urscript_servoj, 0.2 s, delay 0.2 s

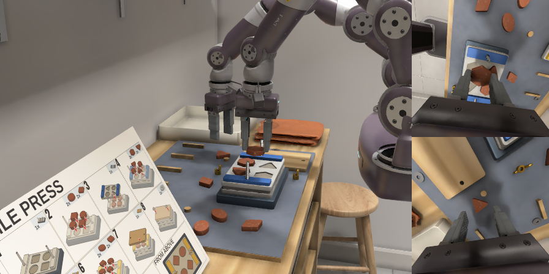R joints 0 43 13 78 -1 47 22, 538 -193 90, -1 -1 -100, 37 93 -1, 55. L joints -23 12 25 105 0 38 -65, 386 51 147, 1 0 -100, 100 4 1, 40. Torso joints 674. Base. Camera 151 1191 548, 29 -91 -31, -95 -30 -1
servoj([0.0018, 0.7454, 0.2215, 1.3611, -0.0138, 0.8196, 0.3823]) # right
rq_move(105) # right
servoj([-0.4006, 0.2019, 0.4306, 1.8323, -0.0022, 0.6681, -1.1270]) # left
rq_move(146) # left
set_torso([0.674])
set_base([0.000, 0.000, 0.0000])

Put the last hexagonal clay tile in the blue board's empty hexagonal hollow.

servoj([0.0105, 0.8041, 0.2488, 1.3403, -0.0118, 0.7445, 0.3459]) # right
servoj([-0.4665, 0.2712, 0.5002, 1.8365, 0.0085, 0.5330, -1.1119]) # left
rq_move(155) # left
set_base([0.000, 0.000, -0.0002])
